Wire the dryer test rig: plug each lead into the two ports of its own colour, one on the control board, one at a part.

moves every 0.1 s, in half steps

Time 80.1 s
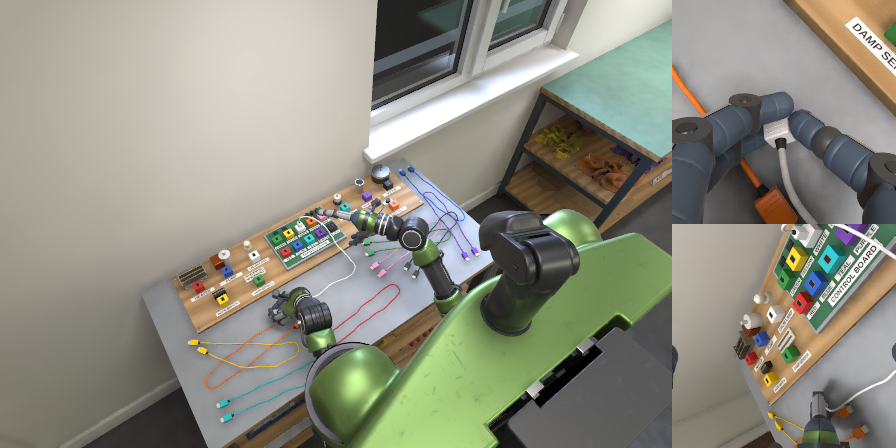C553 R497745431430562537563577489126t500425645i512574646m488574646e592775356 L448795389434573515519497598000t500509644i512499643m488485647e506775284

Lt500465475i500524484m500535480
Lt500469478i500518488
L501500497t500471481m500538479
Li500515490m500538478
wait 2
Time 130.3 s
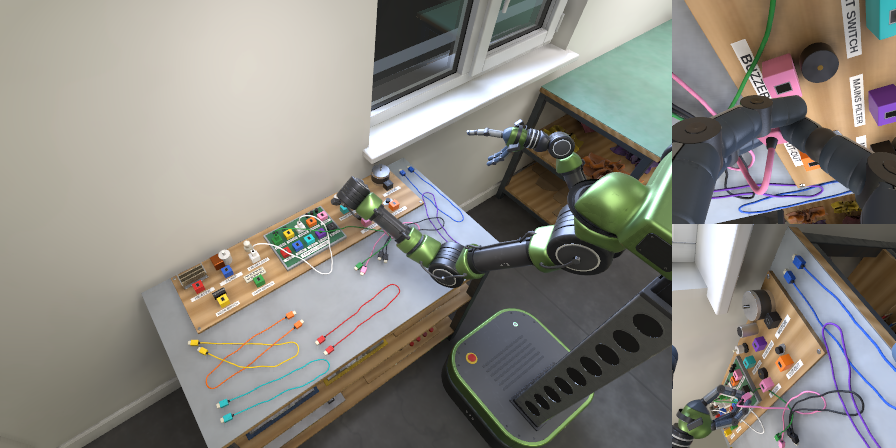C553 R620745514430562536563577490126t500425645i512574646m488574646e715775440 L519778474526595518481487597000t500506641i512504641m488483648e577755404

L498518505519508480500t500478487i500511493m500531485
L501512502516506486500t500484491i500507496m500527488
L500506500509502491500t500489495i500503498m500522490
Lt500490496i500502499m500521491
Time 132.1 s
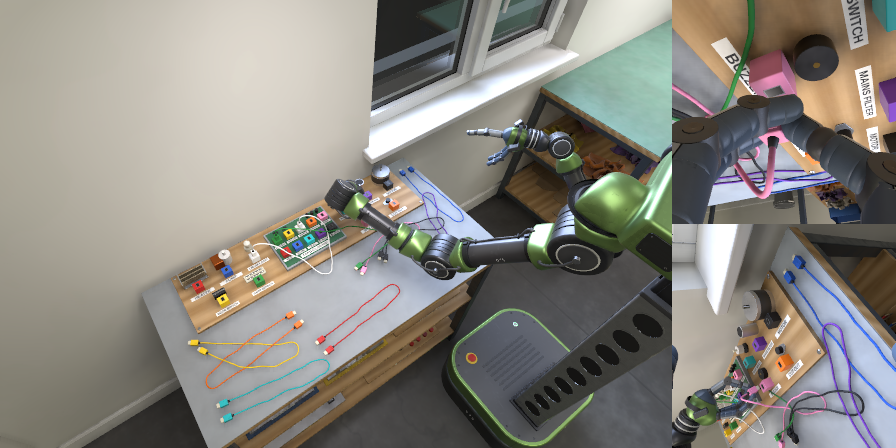C553 R620745514430562536563577490126t500425645i512574646m488574646e715775440 L519782476540591511490492599000t500507642i512502642m488483648e572750407

L507506506478510500500
L507506506479510499500
L504506505
L504508503
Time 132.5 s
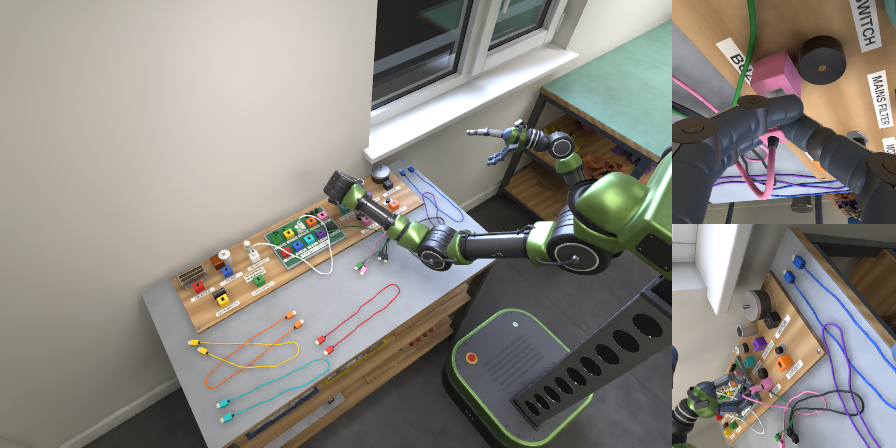C553 R620745514430562536563577490126t500425645i512574646m488574646e715775440 L520783477541591499495503600000t500507642i512502642m488483648e569746412

L502508499
L504510498498500501500
L504510498t500488494i500504498
L504508498
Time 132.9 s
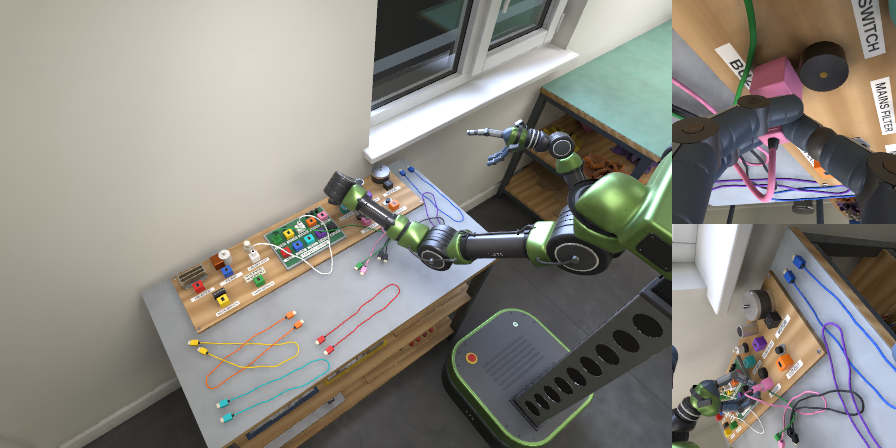C553 R620745514430562536563577490126t500425645i512574646m488574646e715775440 L520785477540591499495504600000t500507642i512502642m488483648e570746412

Lt500486493i500505497m500522491
L502504499t500482490i500508495m500525489
Lt500479488i500511494m500528487
Lt500476485i500513492m500531485
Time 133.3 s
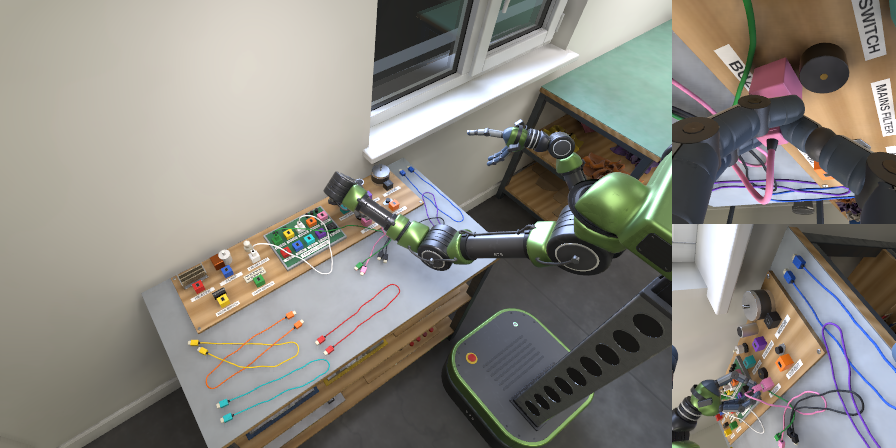C553 R620745514430562536563577490126t500425645i512574646m488574646e715775439 L520785477540591498495504600000t500506642i512503642m488483648e570745412

Lt500474482i500516490m500534482
Lt500472480i500517489m500537480
Li500517489
Lt500473481
hold
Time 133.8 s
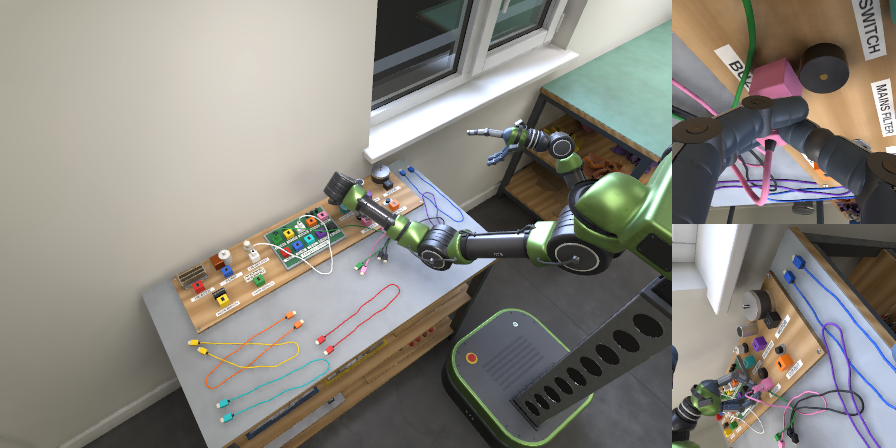C553 R620745514430562536563577490126t500425645i512574646m488574646e715775440 L520785477541591498495504600000t500505641i512505641m488482648e569745412

hold
hold
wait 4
L502504499502500499500
L500508500502502495500
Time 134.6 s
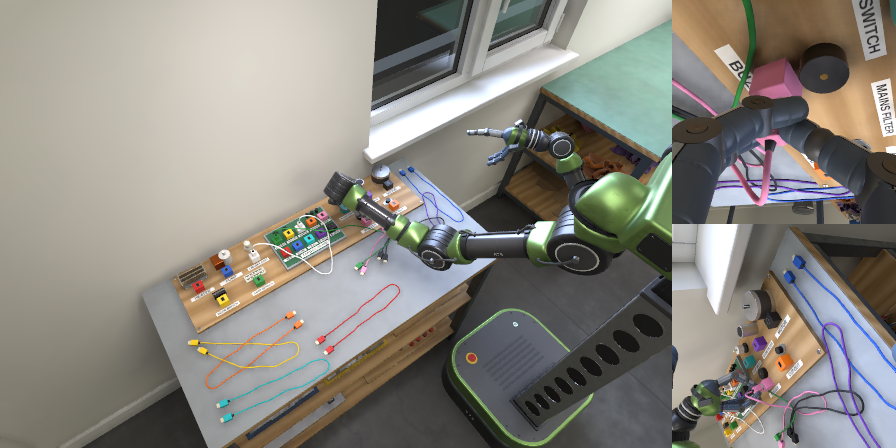C553 R620745514430562536563577490126t500425645i512574646m488574646e715775440 L520786477541591499495504600000t500505641i512505641m488482648e569745412

L500510500499502494500
L501512502493502499500
L504512505487502506500
L507510506484500514500
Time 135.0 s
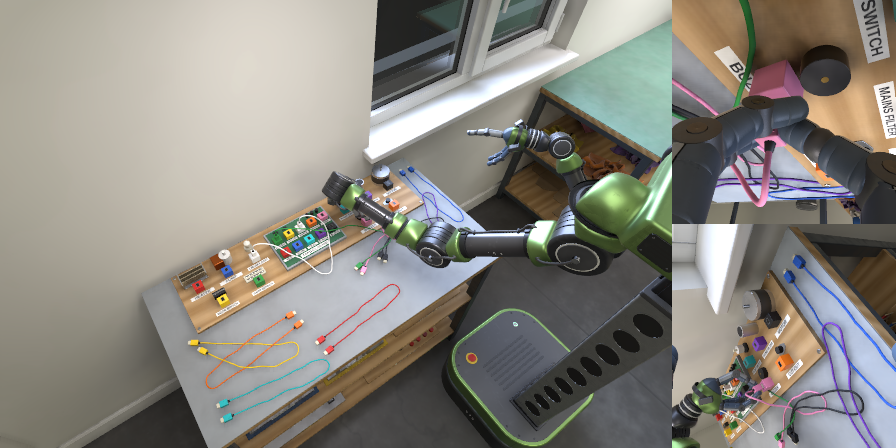C553 R620745514430562536563577490126t500425645i512574646m488574646e715775440 L520786477542591495497507600000t500504641i512505641m488482648e568743414

L506512504487500515500t500474483m500538479
L505512502
L502514499500500500500
L498516496508500489500
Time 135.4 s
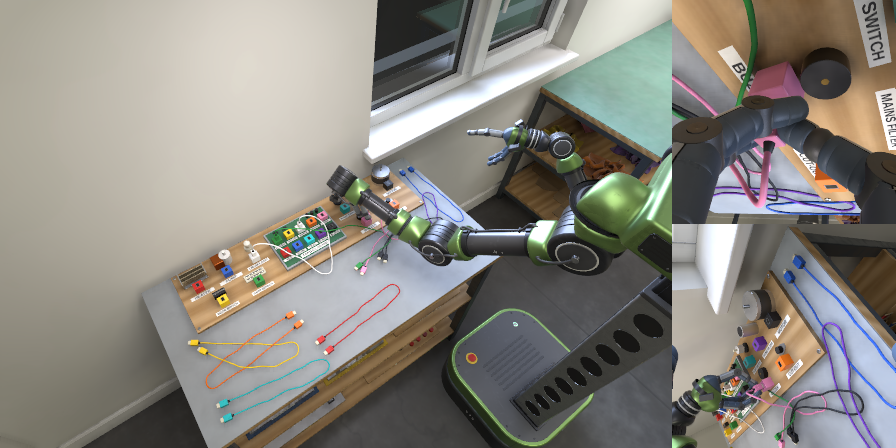C553 R620745514430562536563577490126t500425645i512574646m488574646e715775440 L520786477537592490496512599000t500504640i512505641m488482648e570744415

L496516495515500480500
L495514494517500479500
L495514494514500482500
L498514496507500492500
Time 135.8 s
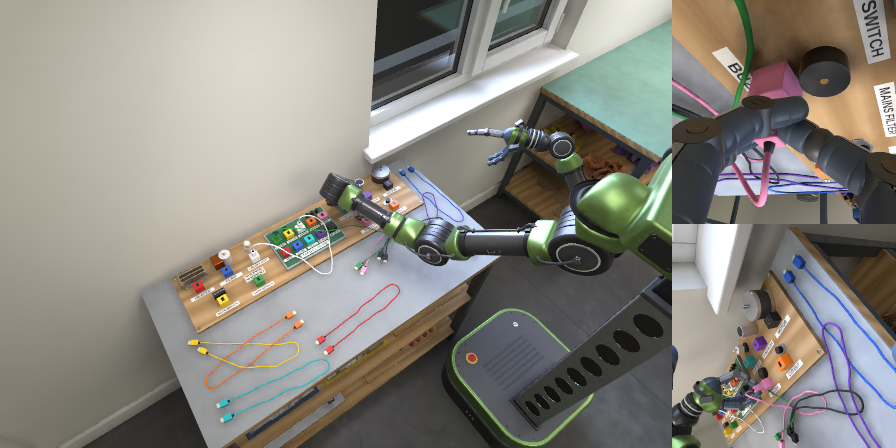C553 R620745514430562536563577490126t500425645i512574646m488574646e715775440 L520787477547588497497505600000t500504640i512505641m488482648e566741414

L502514499499500503500
L508512503490500516500
L511512504483500526500
L513514505481500529500
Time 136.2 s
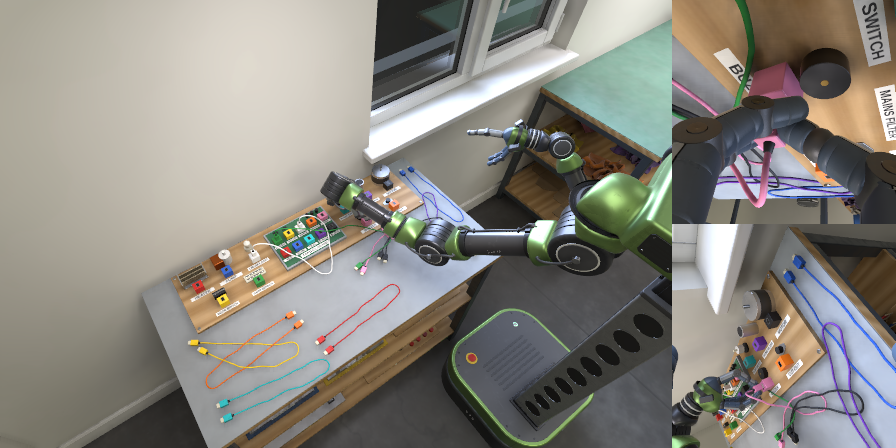C553 R620745514430562536563577490126t500425645i512574646m488574646e715775440 L520787477542590494496508600000t500504640i512505641m488482648e568742414

L511516504485500525500
Lt500475484m500539478
L504516498501502502500t500474481m500537480
L501516497506502490500
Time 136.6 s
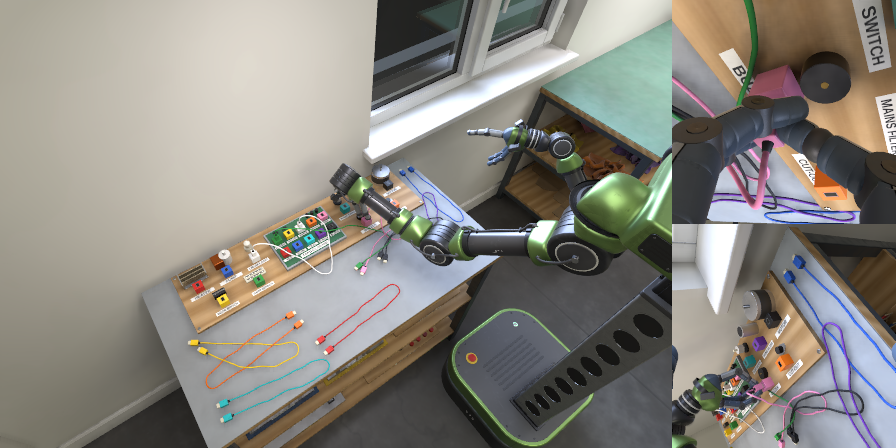C553 R620745514430562536563577490126t500425645i512574646m488574646e715775440 L520787477533594488495514599000t500504640i512505641m488481648e571745416

L500516496511500486500
L500516496508500489500
hold
hold
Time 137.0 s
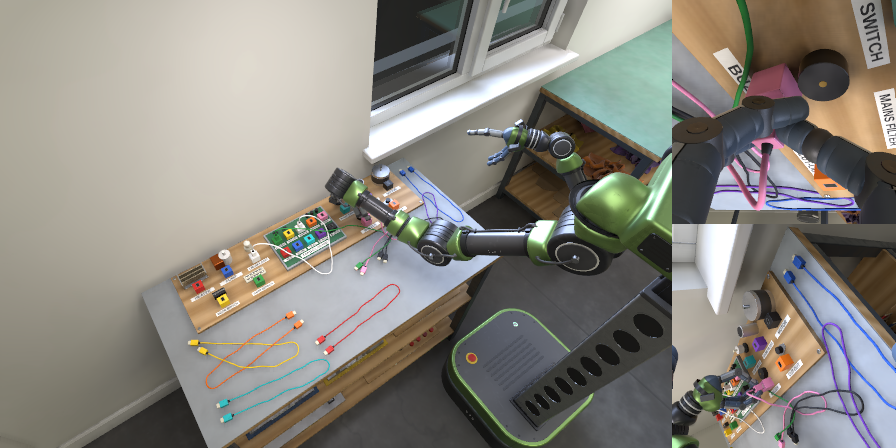C553 R620745514430562536563577490126t500425645i512574646m488574646e715775440 L520787477539592492496510599000t500503640i512505641m488481648e569743415

hold
L503514496502500499500
L500514496503500496500t500475483m500539480
L500516496507500492500
L499516494512500488500
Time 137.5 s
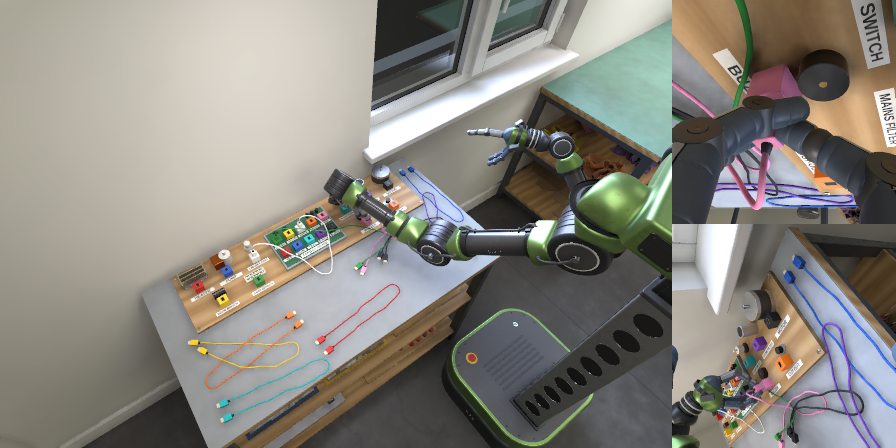C553 R620745514430562536563577490126t500425645i512574646m488574646e715775440 L520787477541591494496509600000t500503640i512505640m488481648e568743414

L498516492516500483500
L499514494515500484500
L500514496510500489500
L503514496500500500500
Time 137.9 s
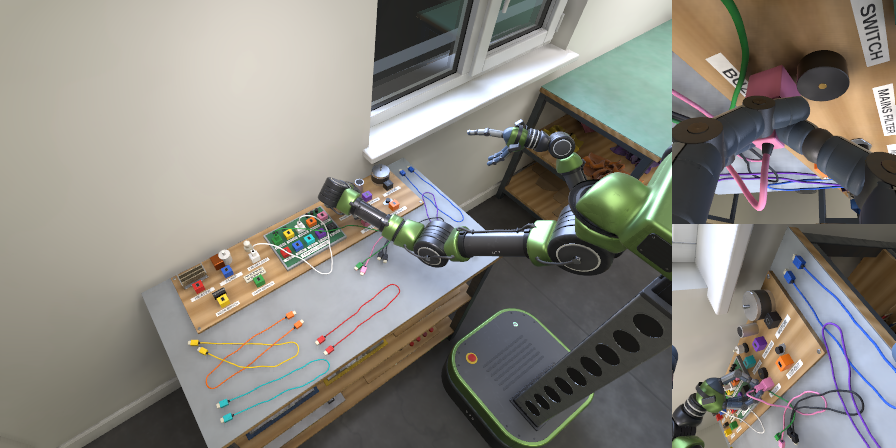C553 R620745514430562536563577490126t500425645i512574646m488574646e715775440 L520788477549587500497501600000t500503640i512505640m488481648e566742413

L506514499493500512500
L510514502484502523500
L510516502483502526500
hold
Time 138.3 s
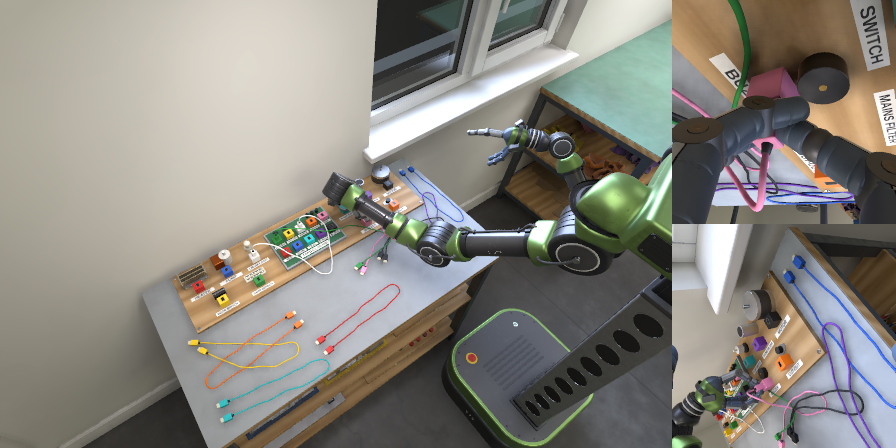C553 R620745514430562536563577490126t500425645i512574646m488574646e715775440 L520788477540591494497507600000t500503640i512505640m488481648e569744414

L506516499496500506500
L503518496506500493500
L500518496511500486500
hold
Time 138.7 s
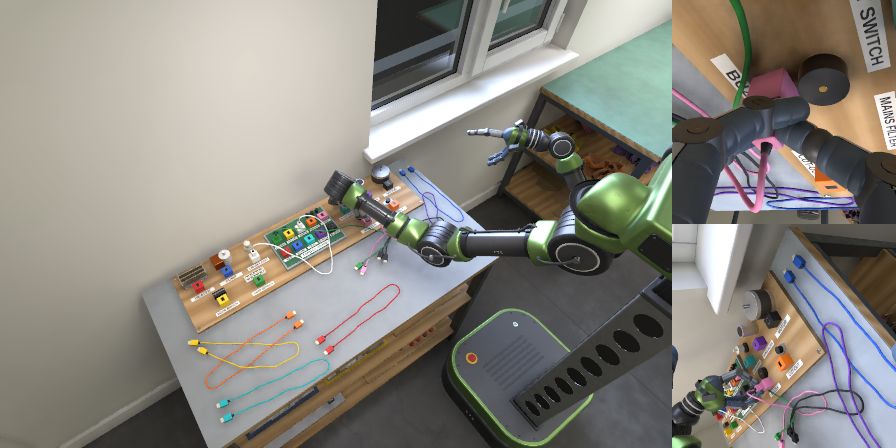C553 R620745514430562536563577490126t500425645i512574646m488574646e715775440 L520788477541591495497507600000t500503640i512505640m488481648e568743414

hold
L503516496
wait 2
L504510498
L503504496t500480488i500511493m500530487
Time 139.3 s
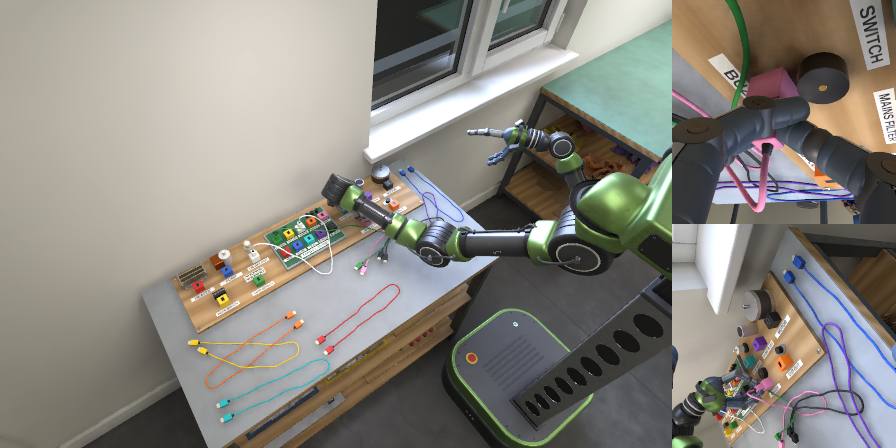C553 R620745514430562536563577490126t500425645i512574646m488574646e715775440 L520788477543590497497505600000t500503640i512505640m488481648e568743413

L503502496t500493497i500504498m500511497
Lt500501500i500499500m500499500
Lt500502500i500498500m500498500
Lt500503500i500498500m500497500
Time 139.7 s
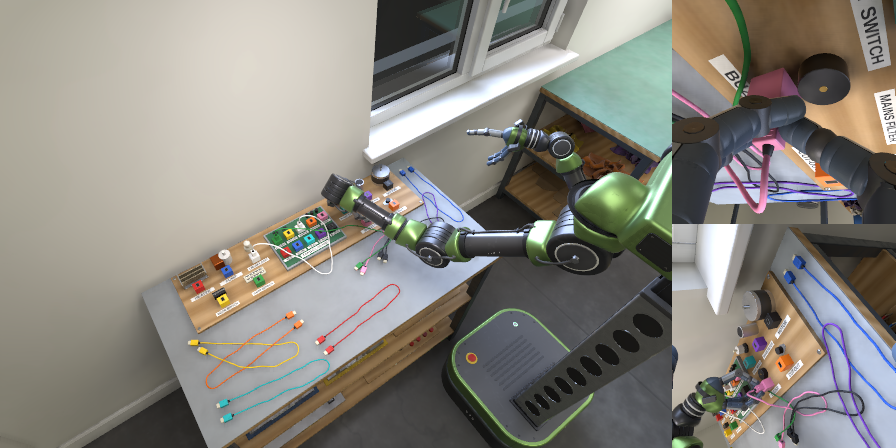C553 R620745515430562536563577490126t500425645i512574646m488574646e715775440 L520788477543590497497505600000t500506640i512503641m488478648e568743413

Lt500503500i500497500m500497500
Lt500509503i500483504m500496499
L502498499t500512504i500479505m500499499
Lt500513505i500478506m500503499
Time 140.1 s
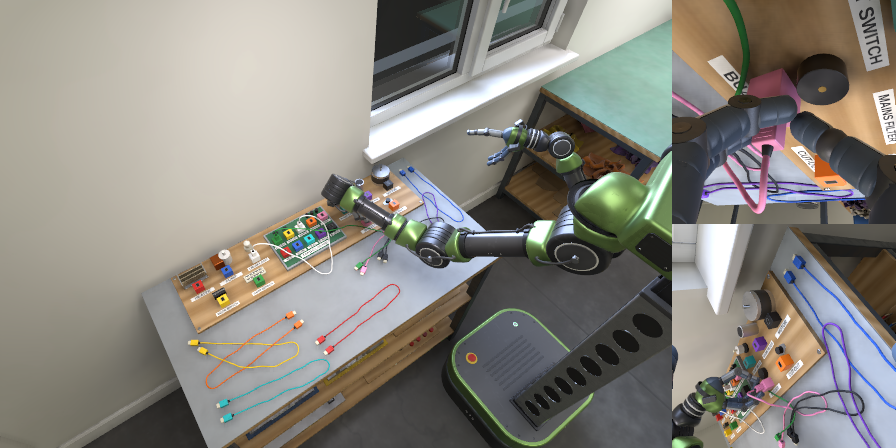C553 R620745514430562536563577490126t500425645i512574646m488574646e715775440 L520788477543590497497504600012t500515643i512496641m488476647e568744413

Li500478506m500504499
Lt500505501i500478506m500504499
Li500476507m500504499
L504504494i500475508m500505499
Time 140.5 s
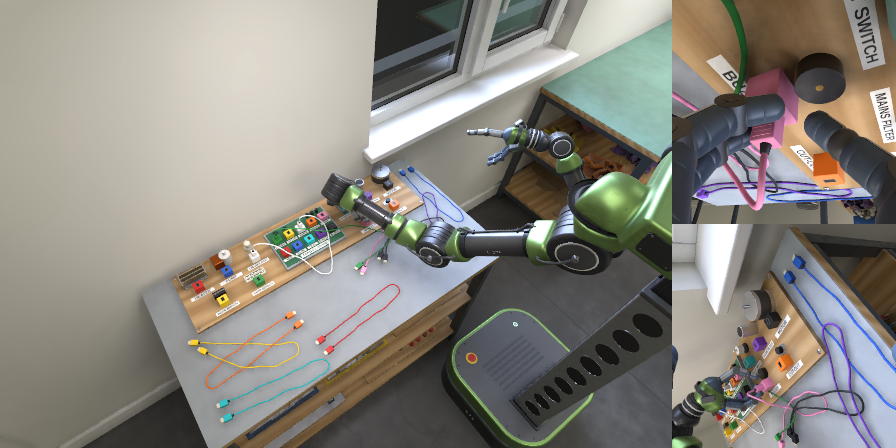C553 R620745514430562536563577490126t500425645i512574646m488574646e715775440 L519788477543590497497504600020t500521645i512491641m488476648e568743413

Li500473508m500506498
L505504491i500471508m500507498
L506504493t500500501i500474507m500507498
L503498496i500498501m500505499
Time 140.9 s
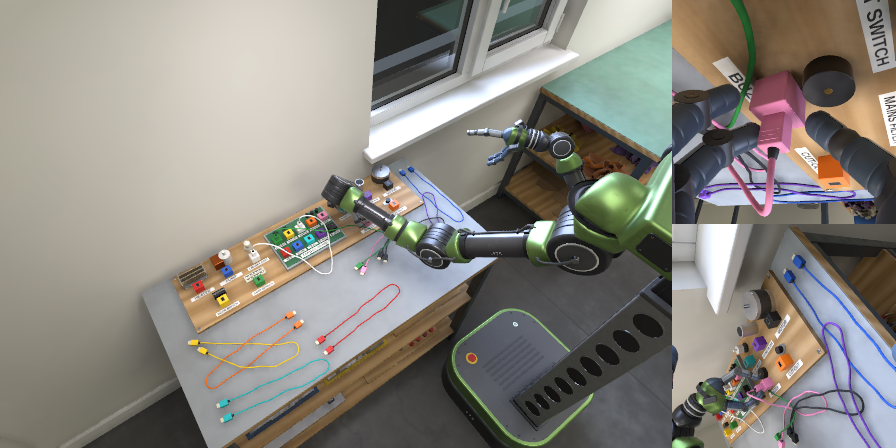C553 R620745514430562536563577490126t500425645i512574646m488574646e715775440 L520788476543590497497505600032t500522645i512464650m488481646e568744413

L503492496i500512498
L505492496i500516497
L505492496
L505492496m500501500
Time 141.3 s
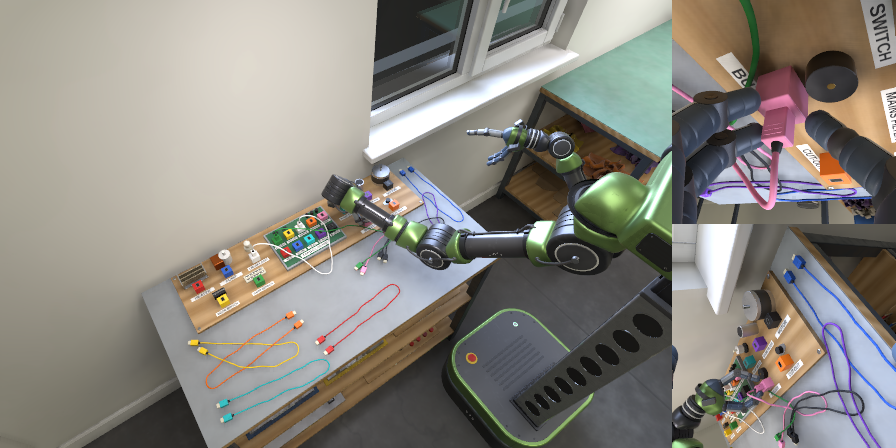C553 R620745514430562536563577490126t500425645i512574646m488574646e715775440 L520788476543590497497505600024t500522646i512478647m488483646e569745412

hold
Lm500499500
Lm500498501
Lm500497501
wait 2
L502492499m500499500
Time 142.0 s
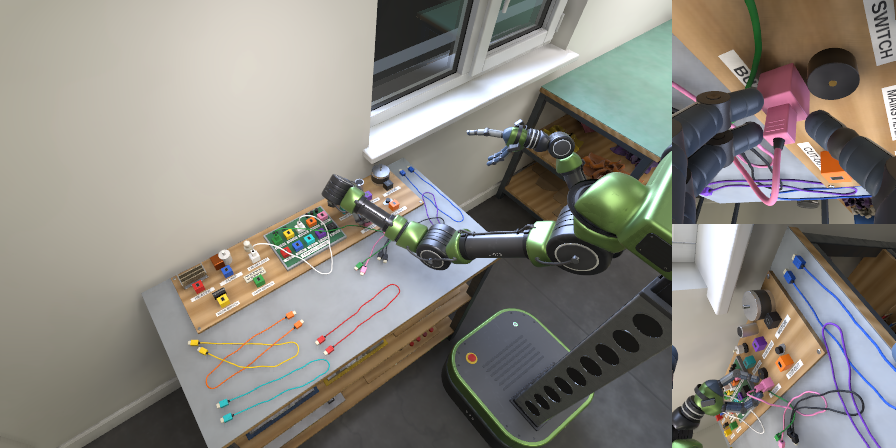C553 R620745514430562536563577490126t500425645i512574646m488574646e715775440 L520787476543590497497505600025t500522646i512479647m488480647e569745412

L497482499
L493468499
L491456500
L491460500503500505500
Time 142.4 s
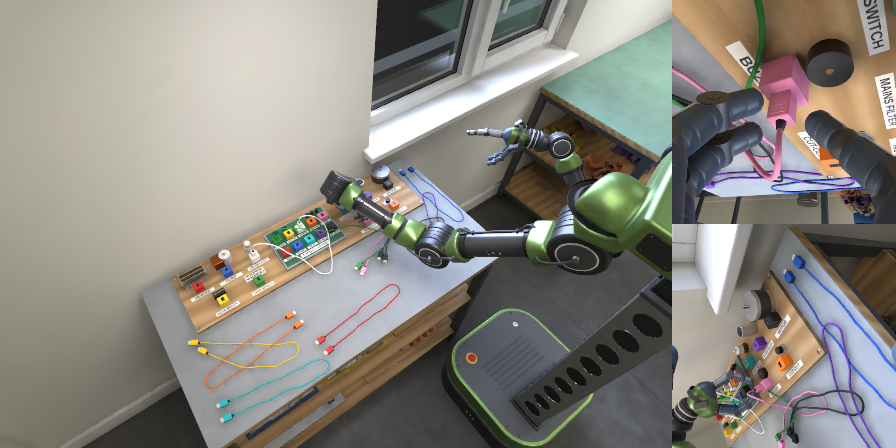C553 R620745514430562536563577490126t500425645i512574646m488574646e715775440 L519782476543590497497505600025t500522646i512479647m488480647e567743413

L493468499507500514500
L498472496509498524500
L499470494514498533500
L503466492515498537500
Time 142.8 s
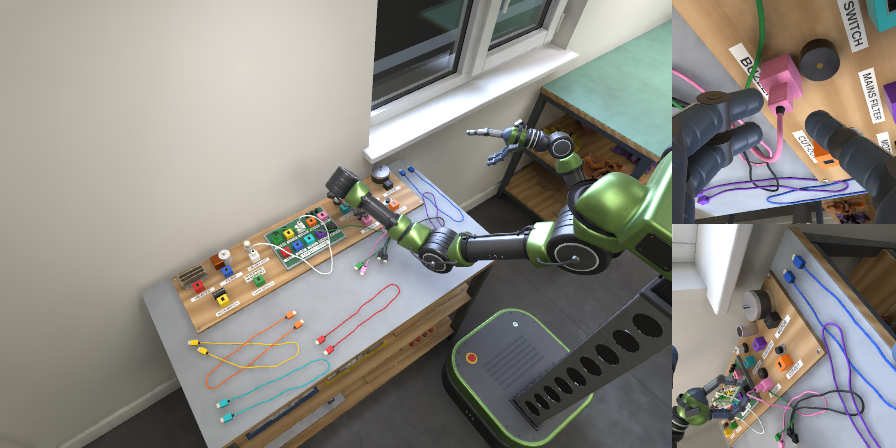C553 R620745514430562536563577490126t500425645i512574646m488574646e715775440 L518777475530595503496498600025t500522646i512479647m488480647e570747411

L503466488517496541500
L504466485519496540500
L502468481519496540500
L501470479518496538500
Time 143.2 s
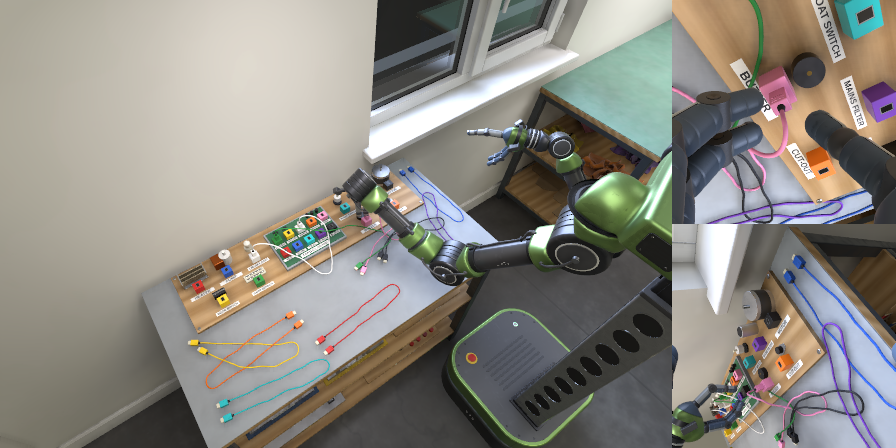C553 R620745514430562536563577490126t500425645i512574646m488574646e715775440 L517772473506599514496486599025t500522646i512479647m488480647e578756406

L500474478516496539500
L500480476516494539500
L497482475519494540500
L496486473519494540500
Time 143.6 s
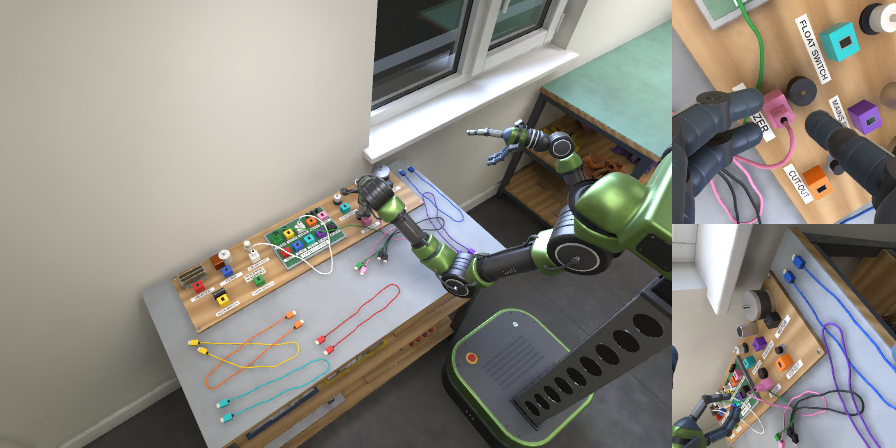C553 R620745514430562536563577490126t500425645i512574646m488574646e715775440 L516769470483596524497475597025t500522646i512479647m488480647e587763400

L495488471519494540500
L495492471517494541500
L494494469517494541500
L496496469515494541500
